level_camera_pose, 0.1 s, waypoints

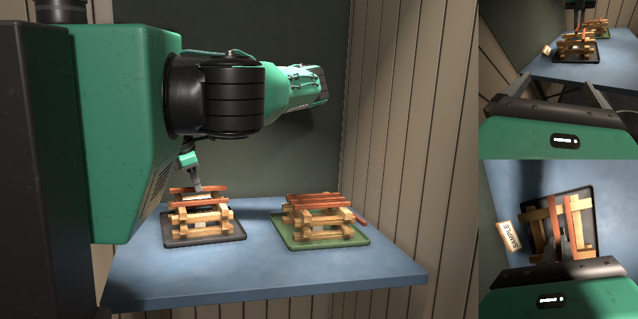R -124 372 1109, 26 95 15, 23 9 -97, 12. L -474 398 1029, 83 24 50, 43 30 -85, 110. Base. Camera 510, 0 25 97, 100 0 0
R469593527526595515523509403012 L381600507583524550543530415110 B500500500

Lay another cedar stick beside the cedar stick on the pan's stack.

R470600530526595517524510403000 L382599507583524550543531415110
